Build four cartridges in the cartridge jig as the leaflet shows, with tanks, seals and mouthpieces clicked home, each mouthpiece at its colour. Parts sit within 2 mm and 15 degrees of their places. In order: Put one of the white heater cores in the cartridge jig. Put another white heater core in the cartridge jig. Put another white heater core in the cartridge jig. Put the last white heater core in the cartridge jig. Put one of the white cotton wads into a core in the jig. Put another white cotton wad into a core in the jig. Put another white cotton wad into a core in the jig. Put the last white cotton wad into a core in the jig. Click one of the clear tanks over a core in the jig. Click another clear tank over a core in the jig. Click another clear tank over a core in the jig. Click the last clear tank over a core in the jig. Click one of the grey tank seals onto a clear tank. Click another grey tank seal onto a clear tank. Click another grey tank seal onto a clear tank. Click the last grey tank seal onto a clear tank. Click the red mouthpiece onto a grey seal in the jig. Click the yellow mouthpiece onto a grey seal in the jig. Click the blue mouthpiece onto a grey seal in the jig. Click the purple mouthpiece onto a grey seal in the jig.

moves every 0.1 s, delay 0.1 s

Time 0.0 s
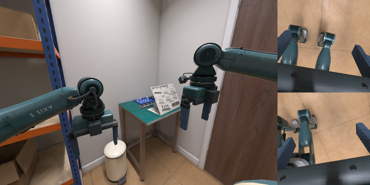C514 R548545321499600499588501548110e610512284 L465568317500600500588500547110e410538271

hold
R500499500 L500499500
R500495500e500495500 L500495500e500495500
R500489500e500489500 L500489500e500489500
R500485500e500484500 L500485500e500484500
R500481500e500481500 L500481500e500481500
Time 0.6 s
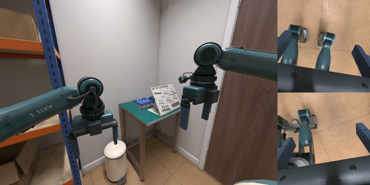C514 R548545321499600499588501548110e610512284 L465568317500600500588500547110e410537271

R500477500e499478500 L500477500e501478500
R500475500e499477499 L500475500e501477500
R500476500e499477499 L500476500e501478500
R500478500e500479500 L500478500e500479500
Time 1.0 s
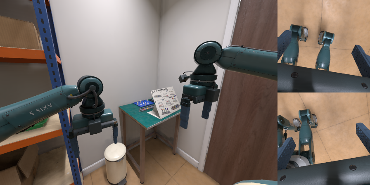C514 R548544321499600499588501548110e610511284 L465567317500600500588500547110e410537271

R500480500e500480500 L500480500e500479500
R500482500e500481500 L500482500e500481500
R500481500e500481500 L500481500e500481500
R500481500e500481500 L500481500e500481500
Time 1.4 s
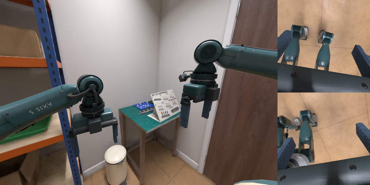C514 R548543321499600499588501548110e609511284 L465566317500600500588500547110e410536271

R500482500e500481500 L500481500e500481500
R500480500e500480500 L500481500e500481500
R500480500e500480500 L500481500e500481500
R500480500e500480500 L500480500e500480500
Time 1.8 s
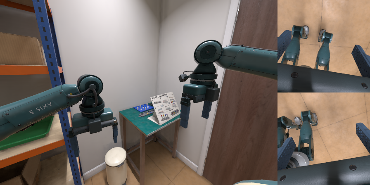C514 R548543321499600499588501548110e609511284 L465566317500600500588500547110e410536271

R500480500e500480500 L500480500e500480500
R500480500e500480500 L500480500e500480500
R500481500e500481500 L500481500e500480500
R500481500e500481500 L500481500e500481500
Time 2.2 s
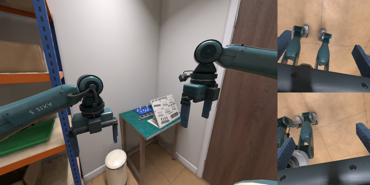C514 R548543321499600499588501548110e609511284 L465566317500600500588500547110e410536271

R500482500e500482501 L500482500e500482500
R500482500e500482501 L500482500e500482500
R500482500e500481500 L500482500e500481500
R500481500e500480500 L500481500e500481500
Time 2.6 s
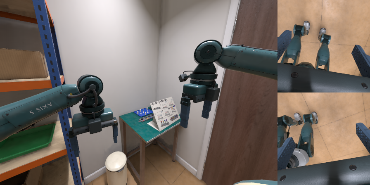C514 R548543321499600499588501548110e609511284 L465566317500600500588500547110e410536271

R500483500e501481501 L500482500e499481500
R500487500e502484502 L500487500e498484500
R500492500 L500492500e499490500
R500496500
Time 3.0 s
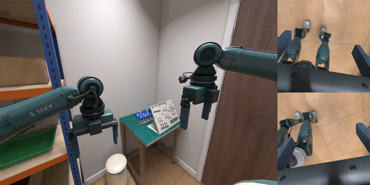C514 R548545321500600499588501548110e610512284 L465568317500600500588500547110e410538271

hold
R500499500
hold
L500499500
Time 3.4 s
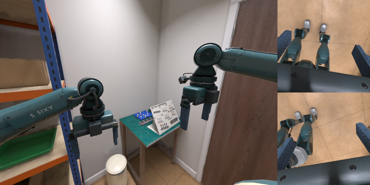C514 R548545321499600499588501548110e610512284 L465568317500600500588500547110e410538271

hold
B500499500
B501497501
B501495503
B502494504
B502492504
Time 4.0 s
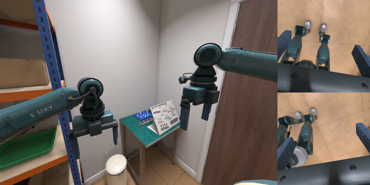C514 R548545321500600499588501548110e610512284 L465568317500600500588500547110e410538271

B503490505
B503488506
B504486507
B504484508
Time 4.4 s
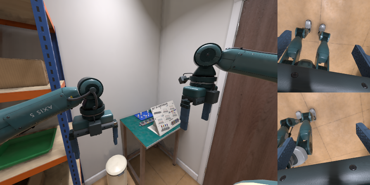C514 R548545321500600499588501548110e610512284 L465568317500600500588500547110e410538271

B505483509
B505481509
B506480510
B506478511
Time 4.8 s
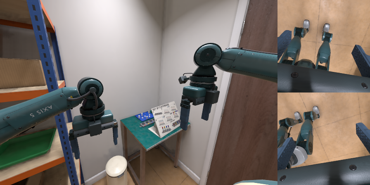C514 R548545321500600499588501548110e610512284 L465568317500600500588500547110e410538271

B506476512
B507475513
B508473514
B508472514
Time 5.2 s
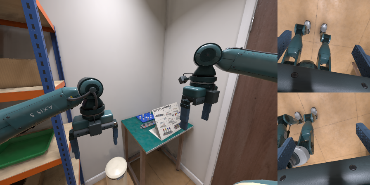C514 R548545321499600499588501548110e610512284 L465568317500600500588500547110e409538271

B508471515
B508470515
B509468516
B509467517
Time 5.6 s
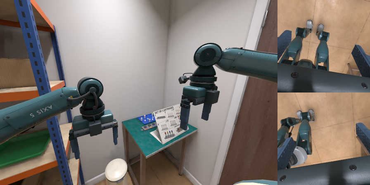C514 R548545321500600499588501548110e610512284 L465568317500600500588500547110e410538271

B509466517
B510465517
B510465518
B510464519
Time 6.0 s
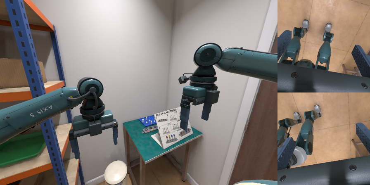C514 R548545321500600499588501548110e610512284 L465568317500600500588500547110e410538271

B511463519
B511462519
B511462519
B511461520
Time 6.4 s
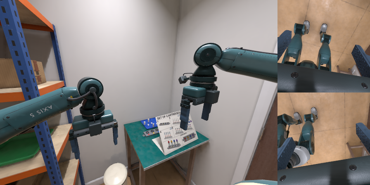C514 R548545321500600499588501548110e610512284 L465568317500600500588500547110e410538271

B511461520
B511461520
B511460520
B511460520
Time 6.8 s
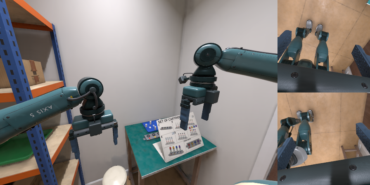C514 R548545321499600499588501548110e610512284 L465568317500600500588500547110e409538271

B511460520
B512460520
B512460521
B511461520
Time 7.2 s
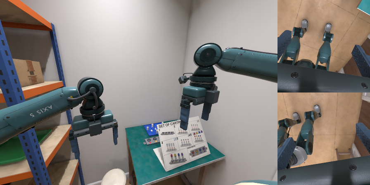C514 R548545321500600499588501548110e610512284 L465568317500600500588500547110e410538271

B511461520
B511462520
B511462519
B510462519
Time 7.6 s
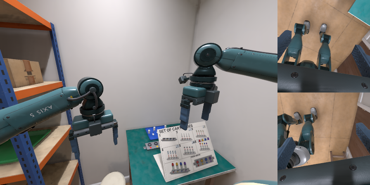C514 R548545321499600499588501548110e610512284 L465568317500600500588500547110e409538271

B510463519
B510464518
B510465517
B510466518
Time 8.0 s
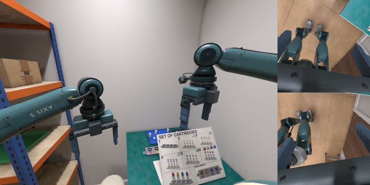C514 R548545321499600499588501548110e610512284 L465568317500600500588500547110e409538271

B509467517
B509468516
B509468516
B509470516
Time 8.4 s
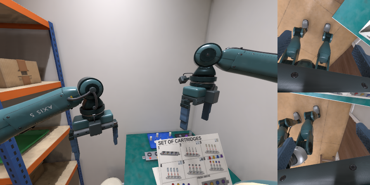C514 R548545321499600499588501548110e610512284 L465568317500600500588500547110e410538271

B508471515
B507473514
B507474513
B507476512
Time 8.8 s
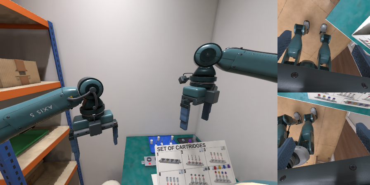C514 R548545321500600499588501548110e610512284 L465568317500600500588500547110e410538271

B506477512
B506478511
B506480510
B505482509
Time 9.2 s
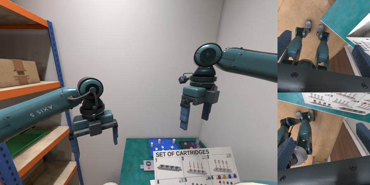C514 R548545321500600499588501548110e610512284 L465568317500600500588500547110e410538271

B504483508
B504485507
B504487507
B503489506
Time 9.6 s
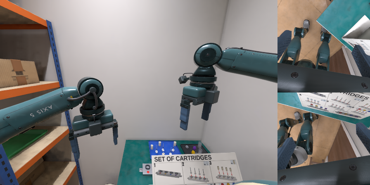C514 R548545321499600499588501548110e610512284 L465568317500600500588500547110e409538271

B502491505
B502492504
B502494503
B501496502
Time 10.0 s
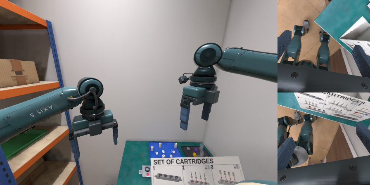C514 R548545321499600499588501548110e610512284 L465568317500600500588500547110e410538271

hold
hold
hold
hold
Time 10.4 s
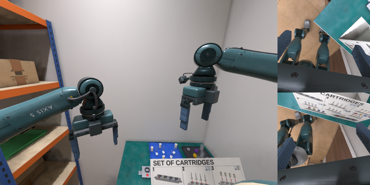C514 R548545321499600499588501548110e610512284 L465568317500600500588500547110e410538271

hold
B499499503
B496495512
B492490524
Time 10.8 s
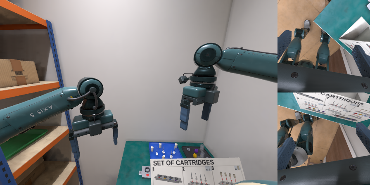C514 R548545321499600499588501548110e610512284 L465568317500600500588500547110e410538271

B487485536
B484481547
B481477557
B479474564
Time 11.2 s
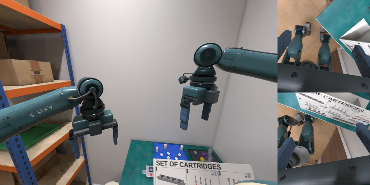C514 R548545321500600499588501548110e610512284 L465568317500600500588500547110e410538271

B477472569
B476470573
B476469575
B476469574
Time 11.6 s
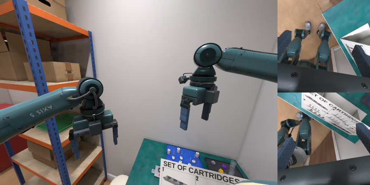C514 R548545321500600499588501548110e610512284 L465568317500600500588500547110e410538271

B477471570
B479474565
B482477557
B484480549
